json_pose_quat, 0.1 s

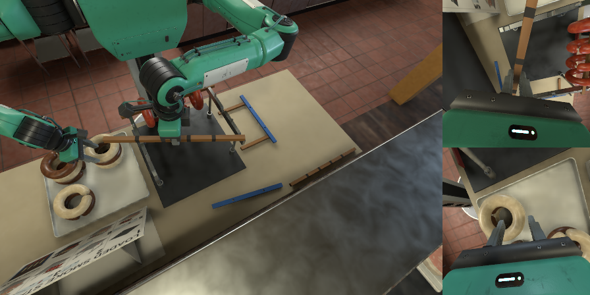R 379 -326 126, -1 36 -93, 98 -16 -7, 50. L 569 -59 341, 1 0 -100, -91 41 -1, 13. Base. Camera 885 -121 864, -39 27 -88, 45 89 7
{"right": {"position": [0.379, -0.326, 0.126], "rotation": [0.143, -0.754, -0.631, -0.112], "gripper": 0.050}, "left": {"position": [0.569, -0.059, 0.341], "rotation": [0.002, -0.545, 0.839, -0.004], "gripper": 0.013}, "base": [0.000, 0.000, 0.000]}

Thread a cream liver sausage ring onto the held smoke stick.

{"right": {"position": [0.379, -0.326, 0.124], "rotation": [0.143, -0.758, -0.626, -0.113]}, "left": {"gripper": 0.000}}
